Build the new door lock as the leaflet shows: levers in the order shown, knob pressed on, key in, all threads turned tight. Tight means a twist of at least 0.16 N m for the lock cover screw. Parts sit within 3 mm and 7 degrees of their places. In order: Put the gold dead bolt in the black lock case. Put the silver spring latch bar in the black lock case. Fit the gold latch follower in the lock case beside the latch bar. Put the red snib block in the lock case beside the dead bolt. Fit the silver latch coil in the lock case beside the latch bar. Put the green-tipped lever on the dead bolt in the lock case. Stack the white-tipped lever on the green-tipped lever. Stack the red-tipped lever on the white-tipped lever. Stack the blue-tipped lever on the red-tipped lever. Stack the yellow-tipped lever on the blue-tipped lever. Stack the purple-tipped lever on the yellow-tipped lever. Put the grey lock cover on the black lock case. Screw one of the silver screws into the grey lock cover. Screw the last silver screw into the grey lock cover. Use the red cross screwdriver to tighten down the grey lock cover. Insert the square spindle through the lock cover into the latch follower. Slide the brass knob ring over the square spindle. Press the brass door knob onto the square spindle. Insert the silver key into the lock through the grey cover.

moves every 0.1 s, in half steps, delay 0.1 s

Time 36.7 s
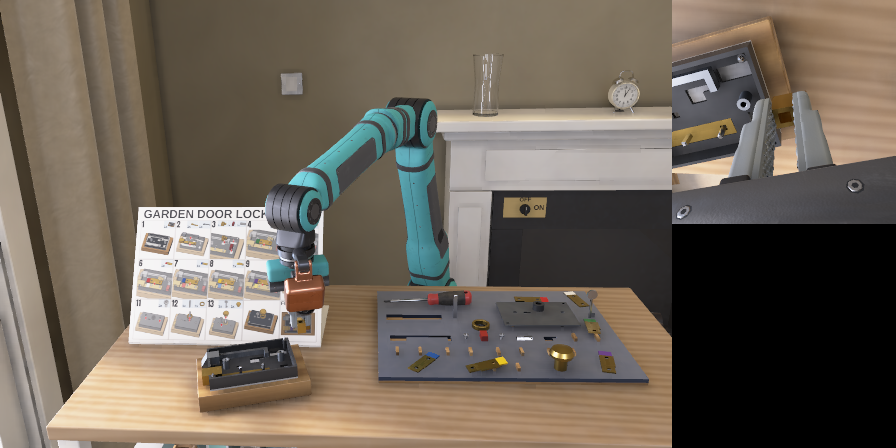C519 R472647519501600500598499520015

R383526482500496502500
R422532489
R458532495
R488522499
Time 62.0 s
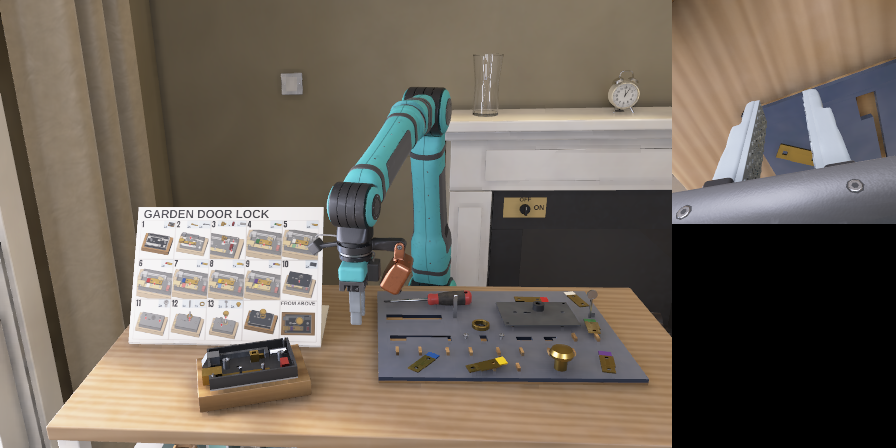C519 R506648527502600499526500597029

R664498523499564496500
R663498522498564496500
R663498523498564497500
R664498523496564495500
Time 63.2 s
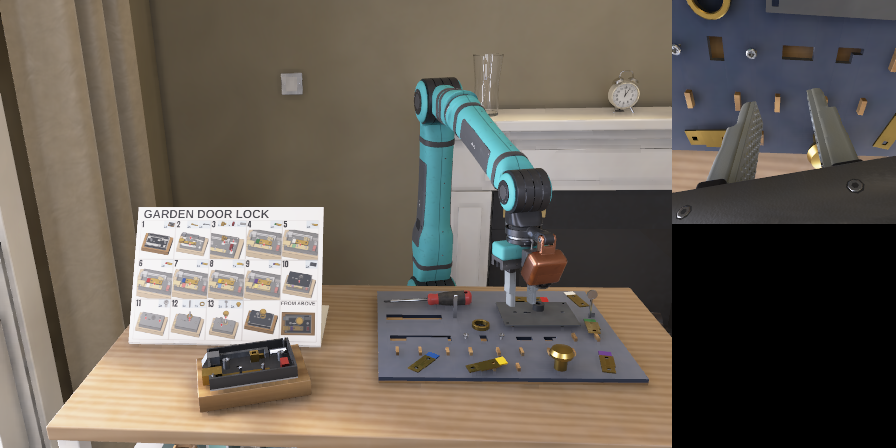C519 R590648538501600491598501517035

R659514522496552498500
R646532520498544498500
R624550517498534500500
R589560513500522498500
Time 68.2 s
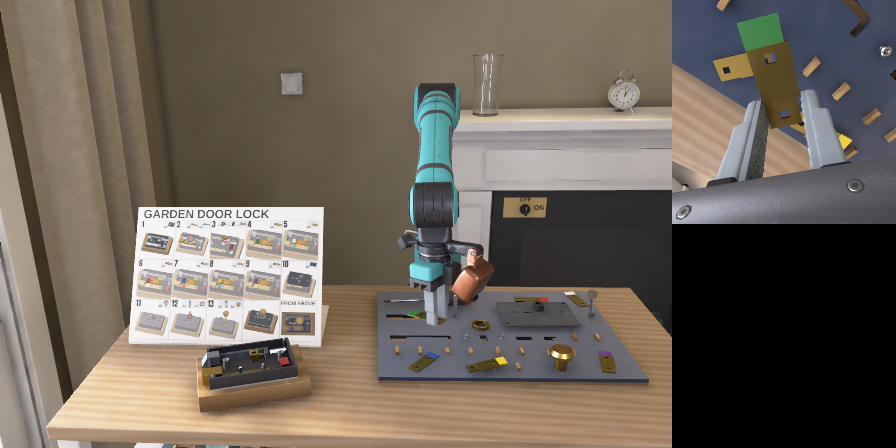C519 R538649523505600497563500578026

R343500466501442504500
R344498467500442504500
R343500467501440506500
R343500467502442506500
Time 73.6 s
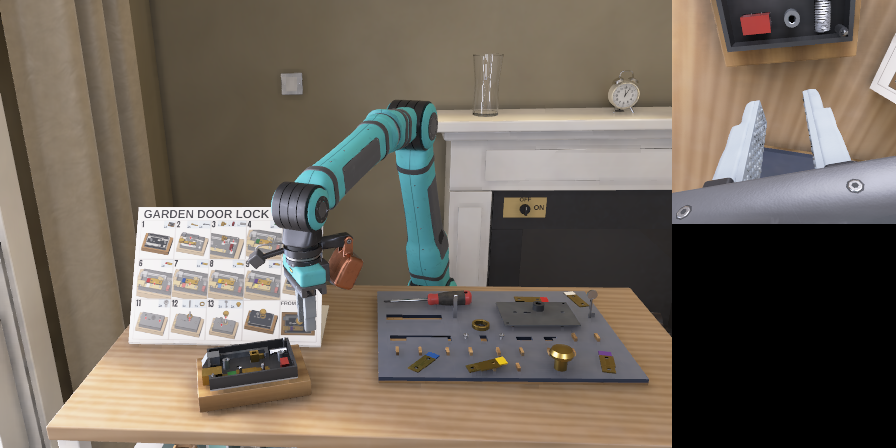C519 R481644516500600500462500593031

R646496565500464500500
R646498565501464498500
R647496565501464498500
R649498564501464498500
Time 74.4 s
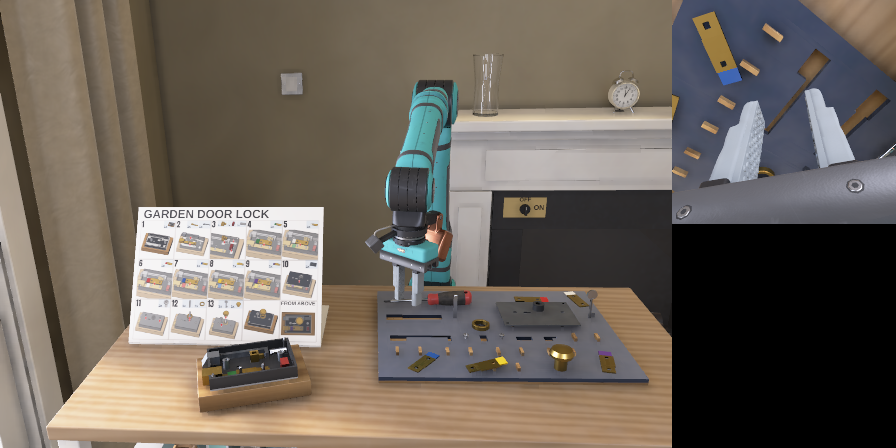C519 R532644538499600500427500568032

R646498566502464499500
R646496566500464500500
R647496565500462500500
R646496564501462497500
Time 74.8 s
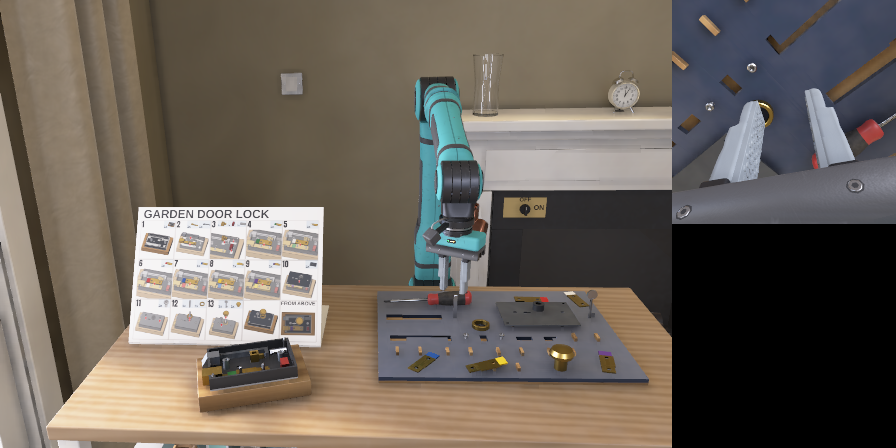C519 R557644549499600500414499551032

R646498565501462497500
R646498563501464497500
R648498565501464497500
R647498563501464497500
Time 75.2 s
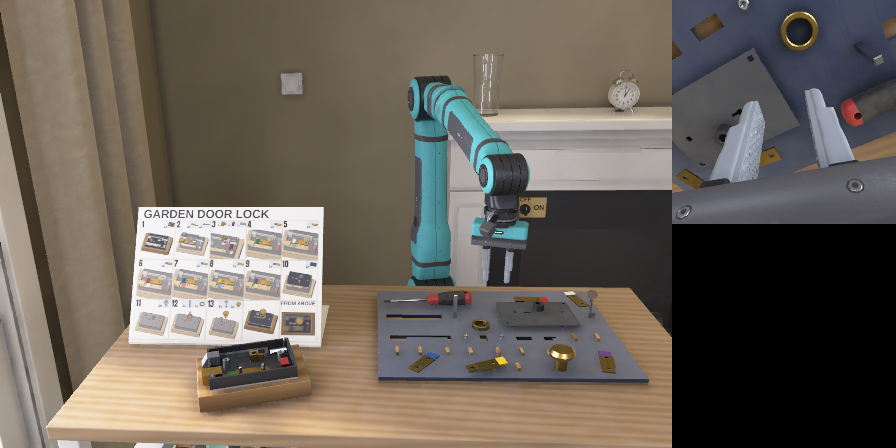C519 R582644560499600500405499531032

R646498564501464498500
R646496564500464498500
R646496566500466498500
R645498565500468498500
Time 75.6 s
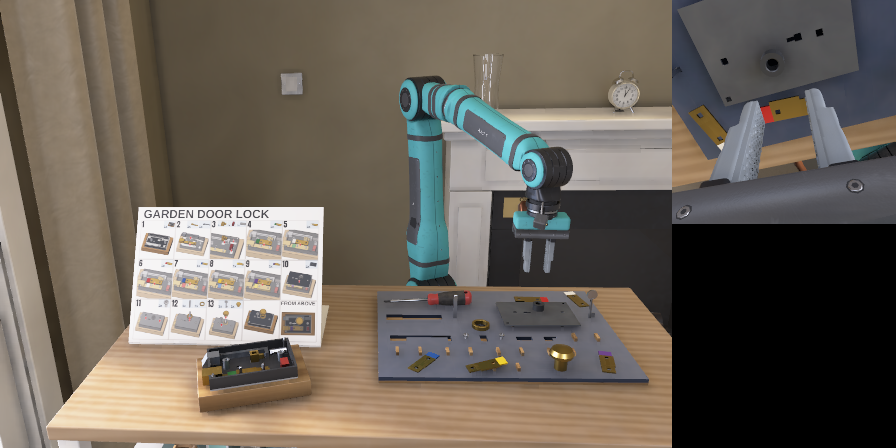C519 R604644570499600500401499512032

R639502560502470498500
R617516551502476498500
R589536538502482498500
R551568523500486498500
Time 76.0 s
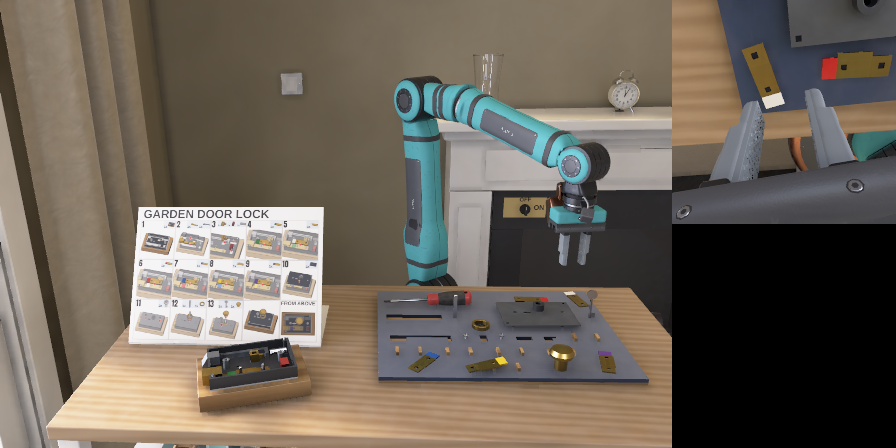C519 R629646581499600500400499493032

R523590510500488496500
R506586503
R500564500500496498500
R500534502
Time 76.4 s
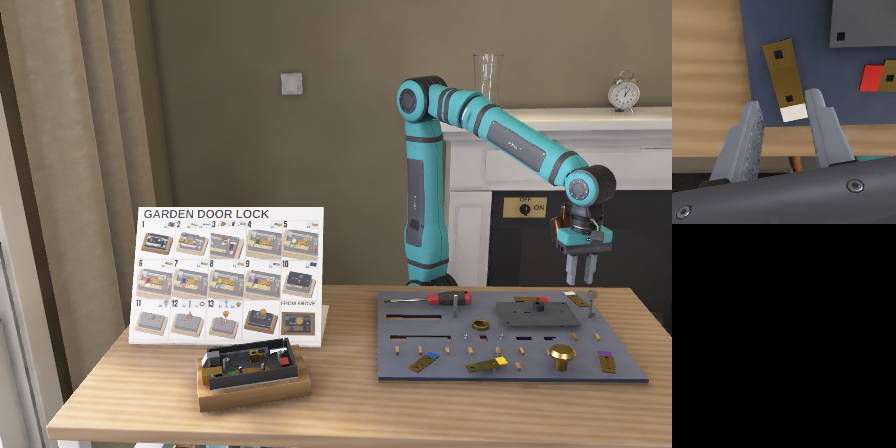C519 R634660583500600500401500486032

hold
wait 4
R498498502
R496498501
hold
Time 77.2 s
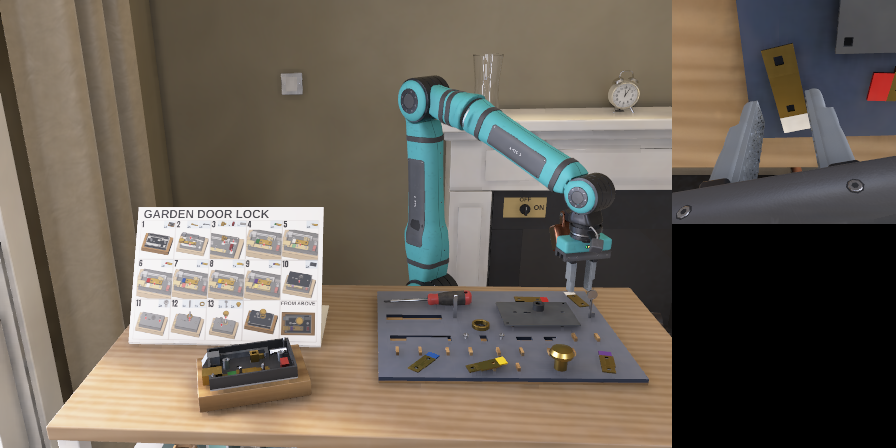C519 R634663583500600500401500486032

hold
hold
R498512502
R496526501
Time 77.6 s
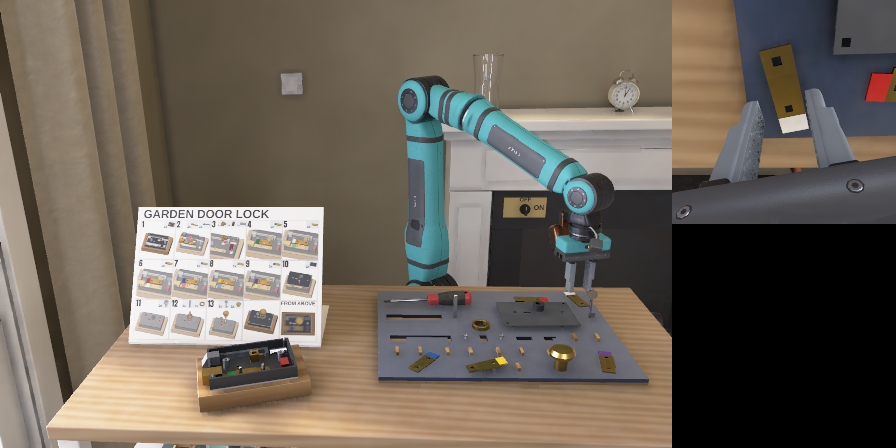C519 R634663583500600500401500486032

R495534503
R496528501
R498516502
hold
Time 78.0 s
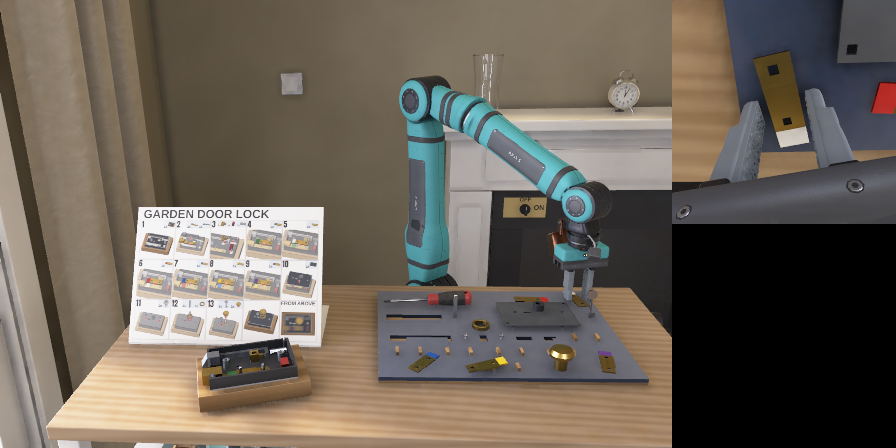C519 R633669583500600500401500486032

hold
R500498502500500500468
hold
hold
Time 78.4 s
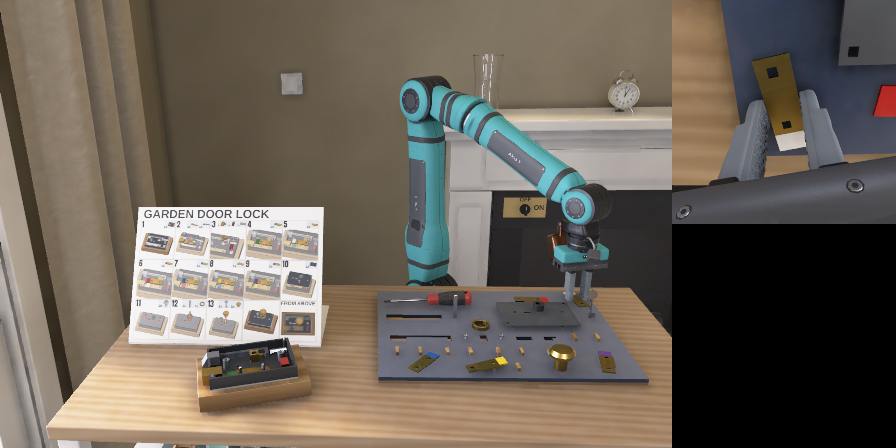C519 R633669583500600500401500486023

hold
R498496502
R498486502500502500500
R498470502500504500500
R492440499500514500500
R481414493500524500500
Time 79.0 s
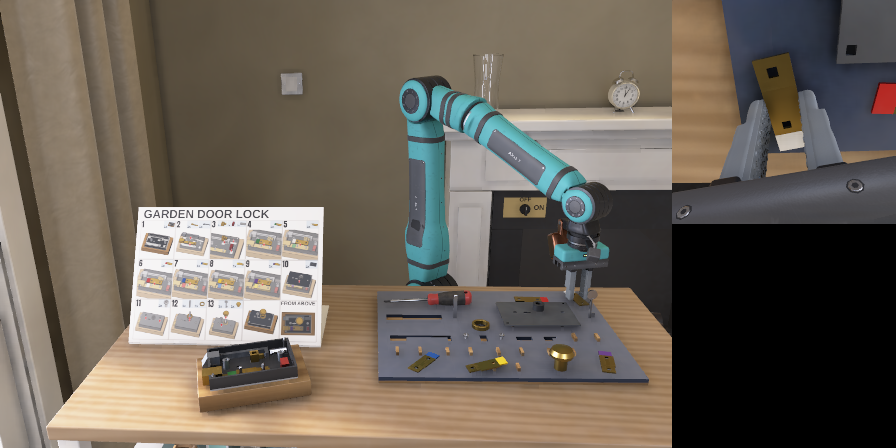C519 R633668583500600500401500487023

R452402481500542500500
R420410468500558500500
R386438453500574500500
R367464445498586500500
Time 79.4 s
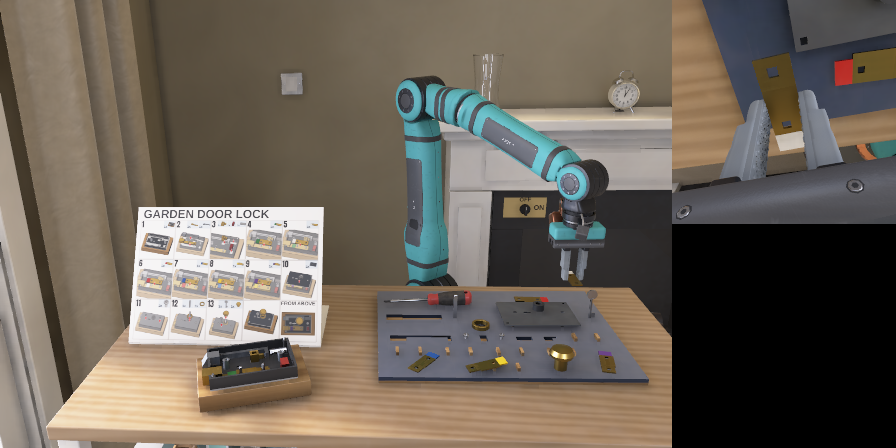C519 R627653580500600501400500508023

R360486440498594502500
R362496442499598503500
R365498443499600503500
R367500445500602503500
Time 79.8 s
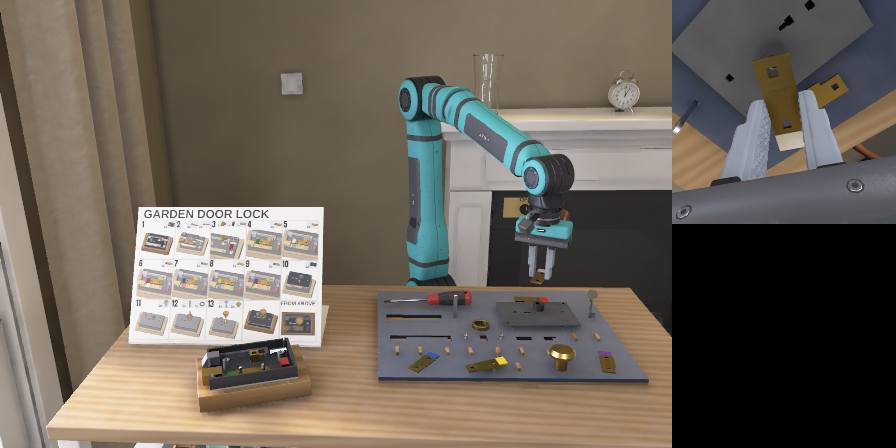C519 R604649570501600500419500558023

R368498444500604503500
R369500444499604502500
R369500444499604502500
R368500446499604502500
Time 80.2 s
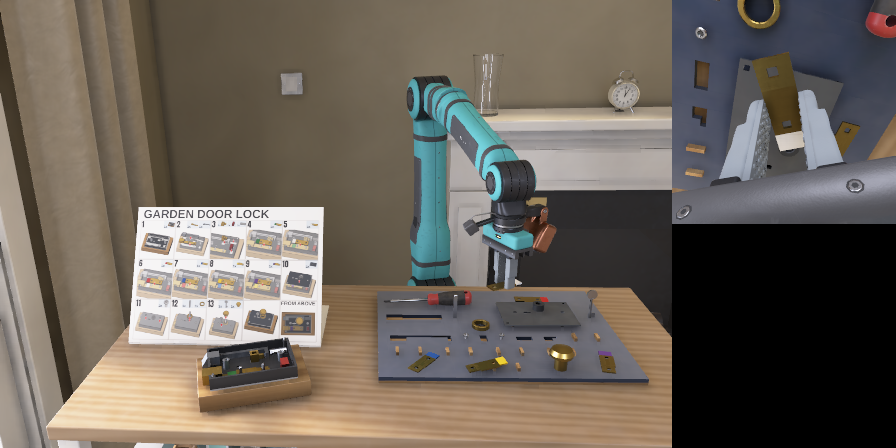C519 R581648560501600501467500595023

R369498446500602502500
R369498445500602504500
R370500445501602504500
R369500444499604502500
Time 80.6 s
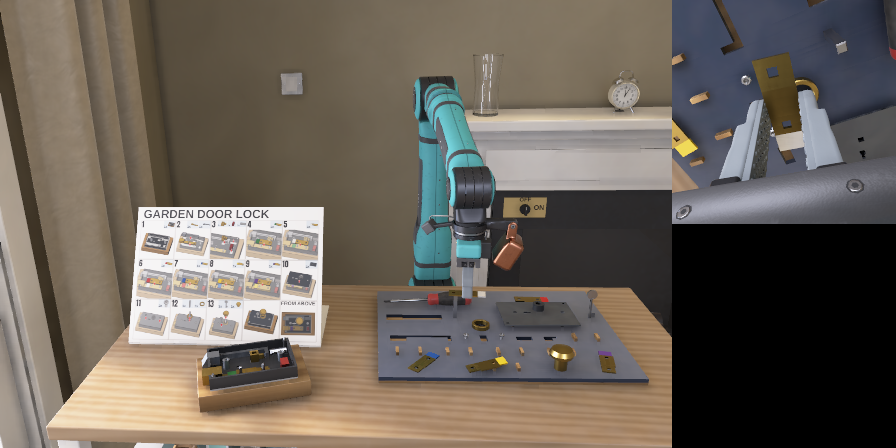C519 R559648551501600500528499596023

R370500444499604503500
R371500445499604503500
R372500445500602503500
R371500445500602503500
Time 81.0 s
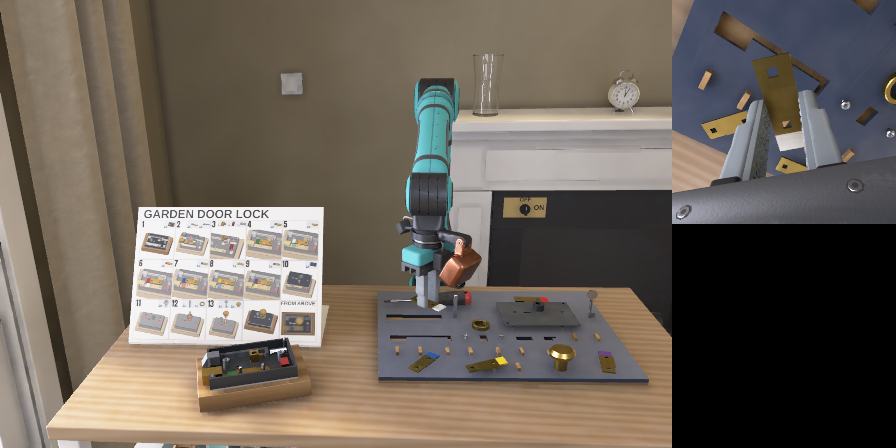C519 R537648541501600500579499562023

R370500446499602502500
R369500445499604502500
R370500445500604502500
R371500444500604502500
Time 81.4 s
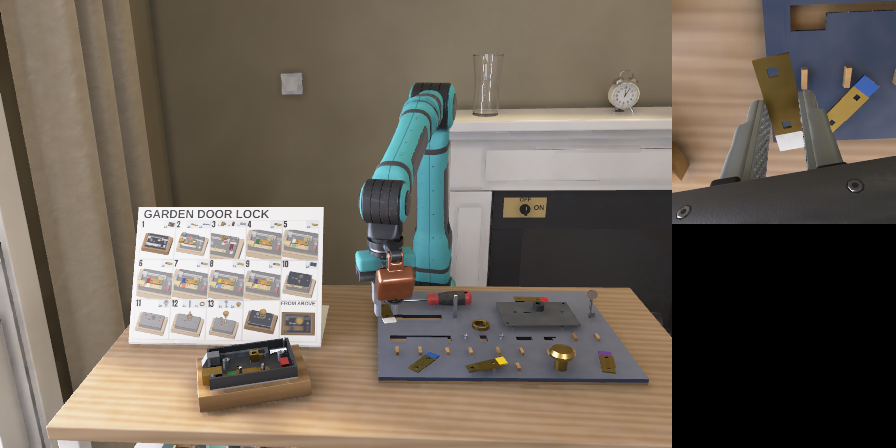C519 R514648531501600500600499505023

R371500444500602502500
R368500443501600502500
R364500440501598502500
R359500439501596502500
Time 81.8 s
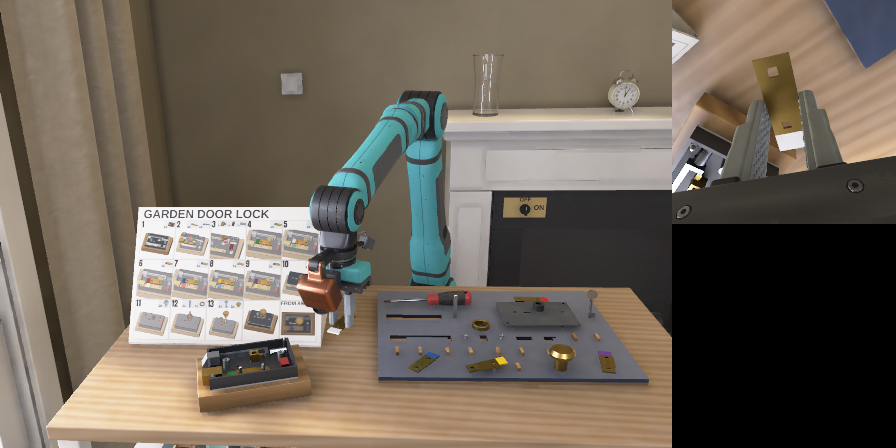C519 R492648522501600500584499446023

R357504436500590503500
R356508437500582503500
R367518440501566503500
R385526449499548502500
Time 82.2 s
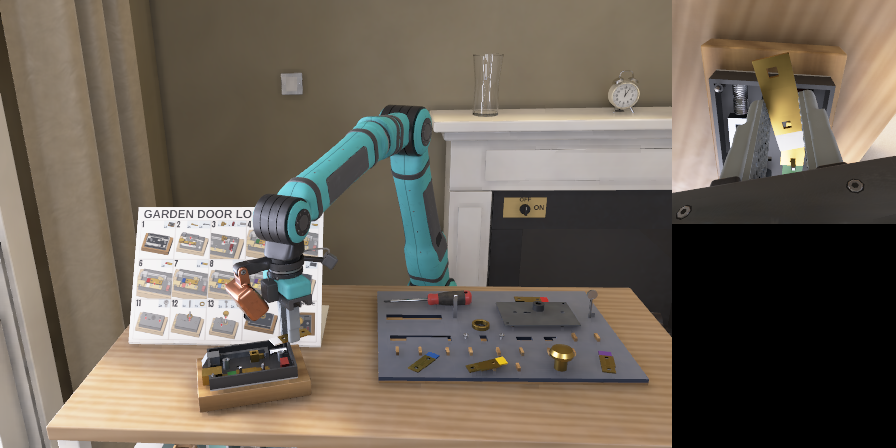C519 R467649511501600500544500410023

R421534465499528502500
R458534481
R485524494
hold
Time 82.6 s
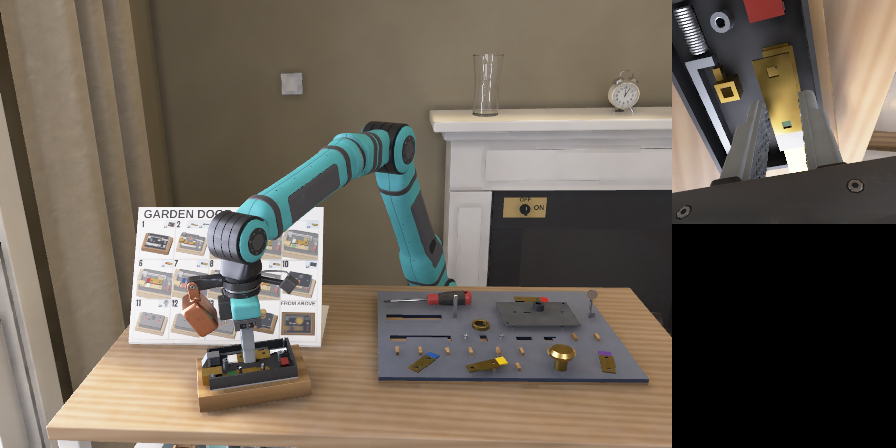C519 R451654504500600500523500403023

hold
hold
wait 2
R504496501
R506496501
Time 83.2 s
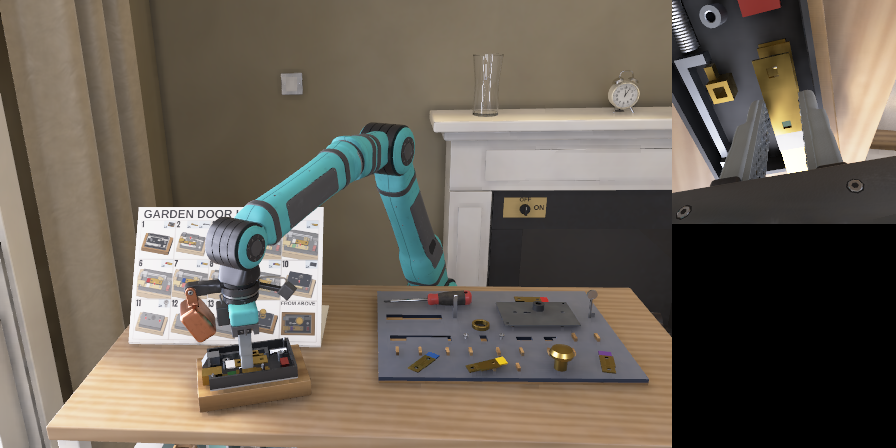C519 R450656503500600500523500403023

hold
hold
hold
R502498500500502500500
R502500500
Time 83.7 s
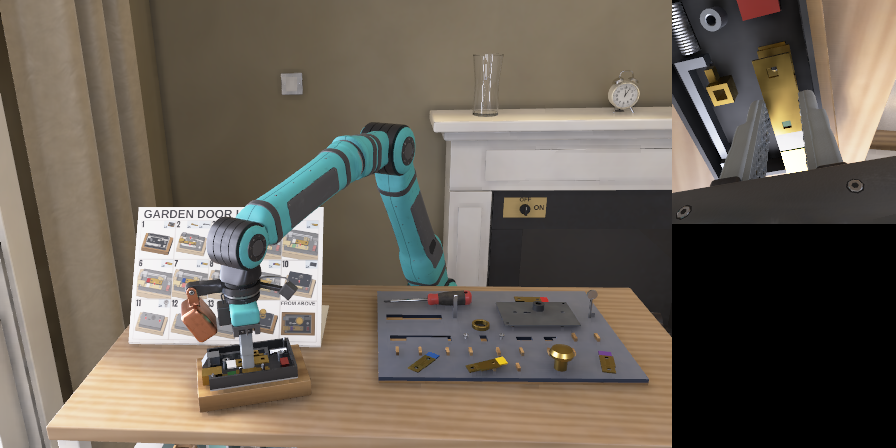C519 R451656503500600500523500403023

R502502500
R502504500
R503508503
R503510503
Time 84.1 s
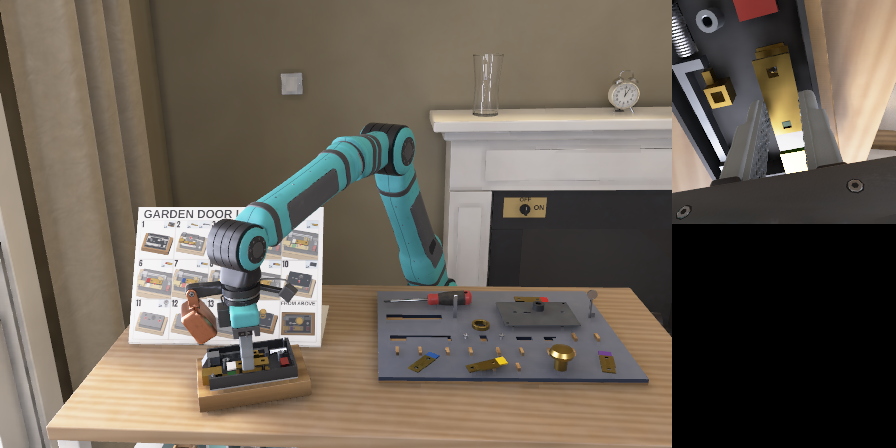C519 R451657503500600500522500402023

R503510503
R502508500
R502510500
R502510500
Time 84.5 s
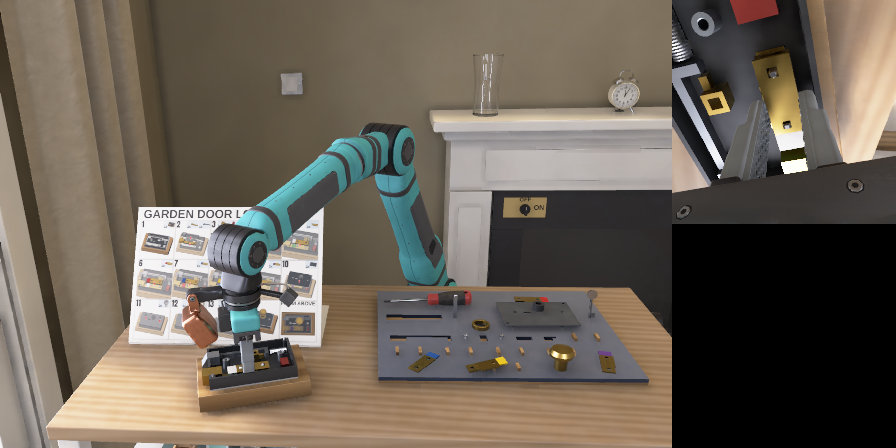C519 R451660503500600500522500402023

R502510502
R502506502
R502502502
R502500502
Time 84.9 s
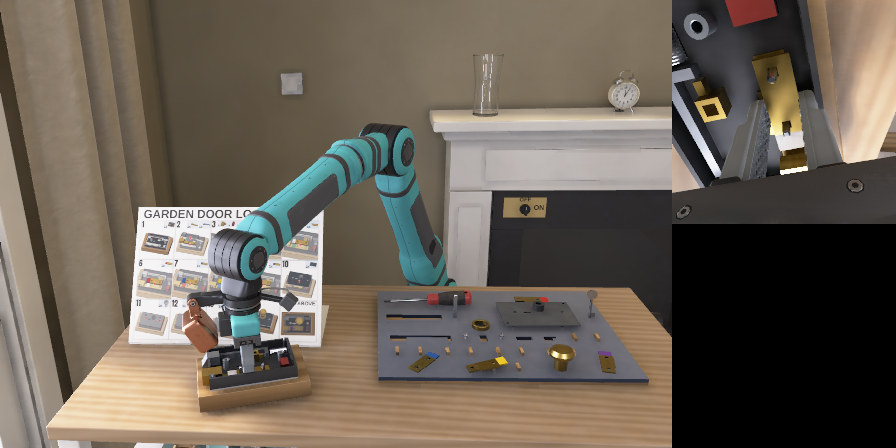C519 R451662503500600500522500402023

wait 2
R502500502500500500510
R502500502500500500503
R502488502
R502468498
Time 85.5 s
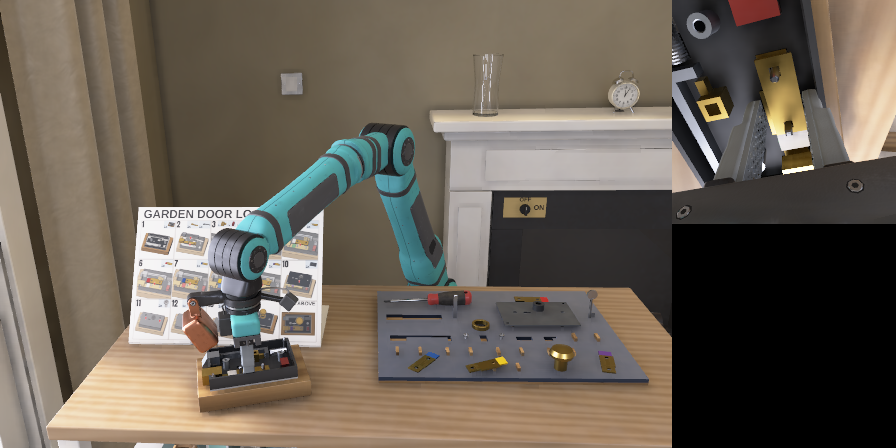C519 R451662504500600500522500402027

R511436507500496500500
R525404516500488500500
R555402531500474500500
R591428549500460500503
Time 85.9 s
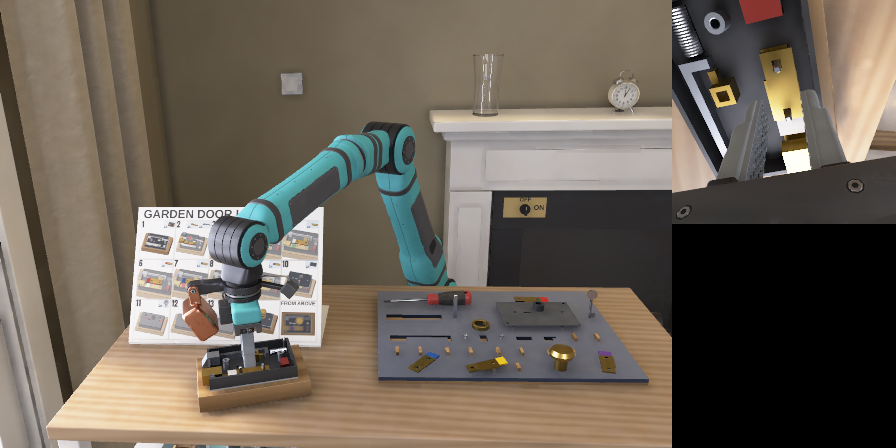C519 R452653504500600500524500403026

R621460564500448500500
R635482574500440500500
R639492576500434500500
R640496578500428500500
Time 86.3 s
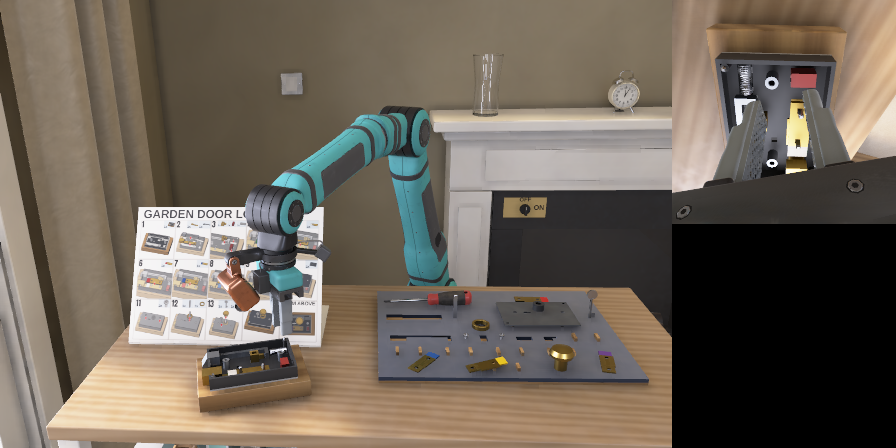C519 R467644512500600500546500411029

R642498577500424500500
R642498576501422499503
R640498577500422497504
R640498576501420497500
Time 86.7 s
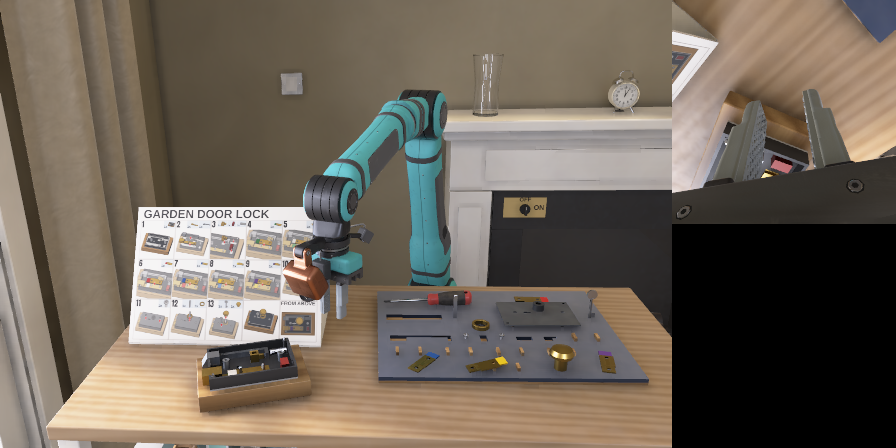C519 R494644527499600500582501443030

R640496577499420498500
R641496577500420500500
R641496576500422500500
R641498577500422498500
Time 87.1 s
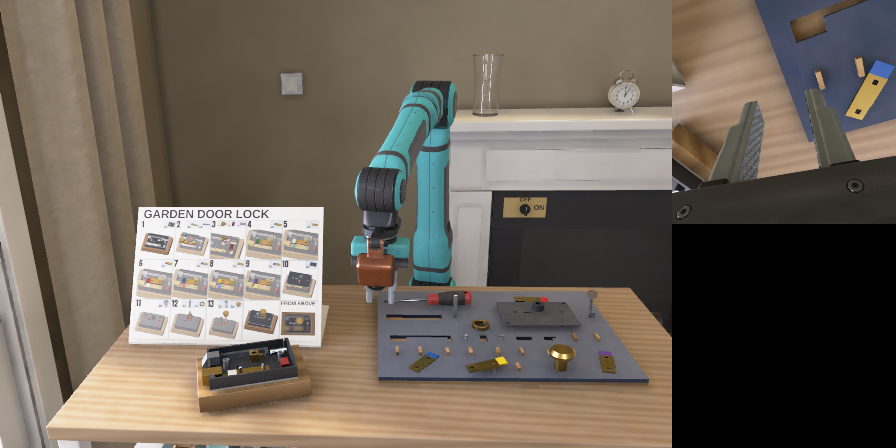C519 R518644540499600500599501488033

R640498575500422498500
R640498576500420498500
R640496576500420498500
R640496577501420498500
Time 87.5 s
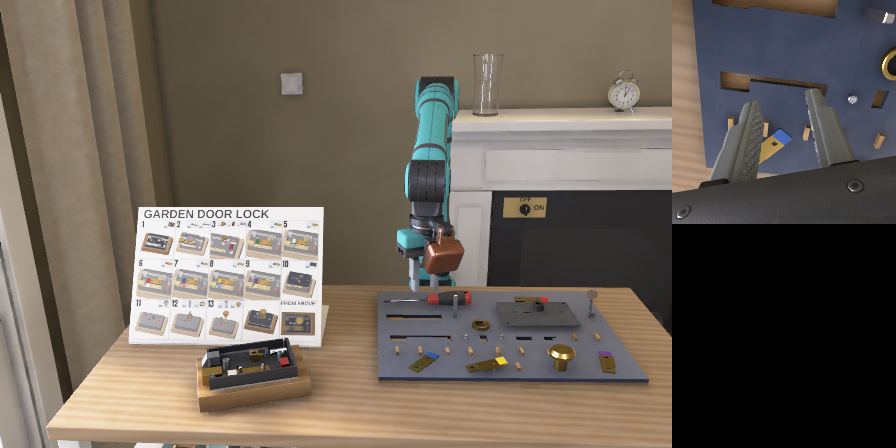C519 R542644552499600499594501534033

R641498577501422498500
R640498575501422498500
R640500576501424498500
R640504576501428499500
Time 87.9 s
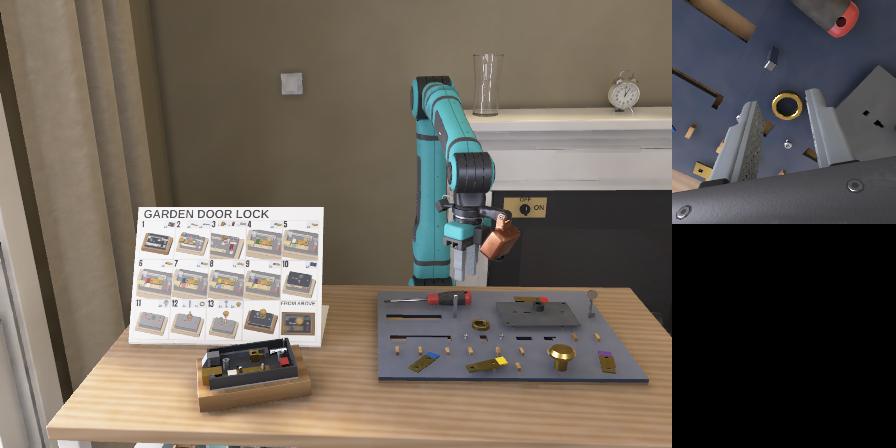C519 R566644566499600499567501574033

R638516575502434499500
R633532572501440497500
R614554561501450497500
R586576547501462497500
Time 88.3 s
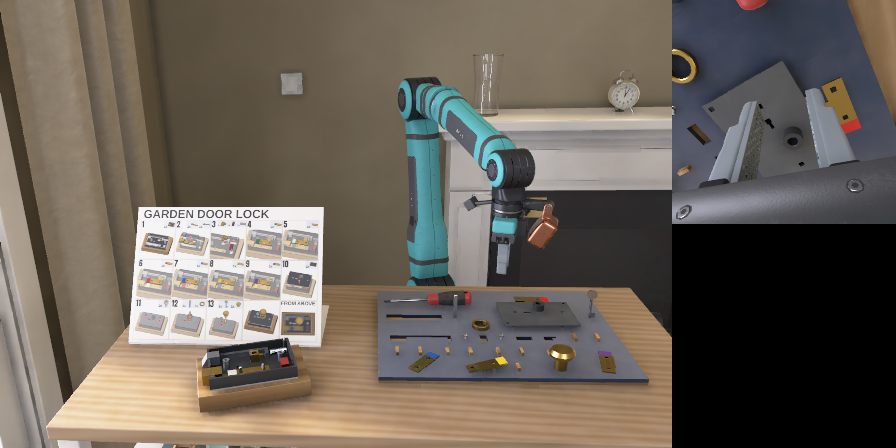C519 R590647578498600499532501595033

R552582528501476498500
R527570513502488498500
R509546505
R502522502500498498500
